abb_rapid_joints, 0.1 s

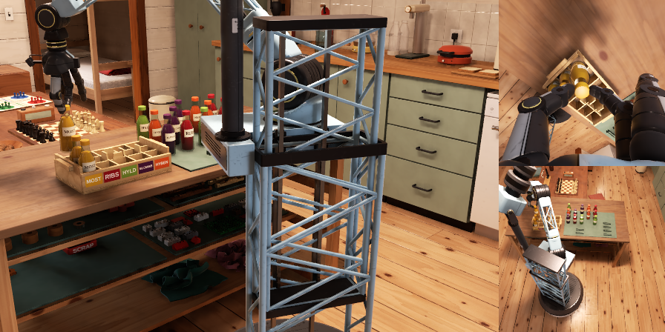R joints -44 40 14 84 -15 57 84, 539 599 1055, 7 -2 -100, 93 -36 7, 23, tips 0 -24 176, 30 106 172, 0 22 178, -30 95 176. Torso joints 542. Base. Camera -1354 562 1464, 90 -28 -33, -30 -96 0
MoveAbsJ [-43.7,39.6,13.9,83.7,-15.3,56.8,83.7], vmax, fine, tool0;
g_MoveTo 22.8;
Set_thumb [0.0,-24.1,175.5];
Set_index [30.3,106.0,171.6];
Set_middle [0.0,22.0,178.0];
Set_ring [-30.3,95.1,175.8];
Set_torso [542.4];
Set_base [0.0,0.0,0.0];

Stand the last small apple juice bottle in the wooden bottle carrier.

MoveAbsJ [-43.7,39.5,13.9,83.7,-15.3,56.9,83.7], vmax, fine, tool0;
g_MoveTo 7.3;
Set_thumb [0.0,-13.1,171.5];
Set_index [30.3,108.1,170.2];
Set_middle [0.0,5.9,172.0];
Set_ring [-30.3,95.1,175.7];
Set_base [0.1,0.0,0.0];
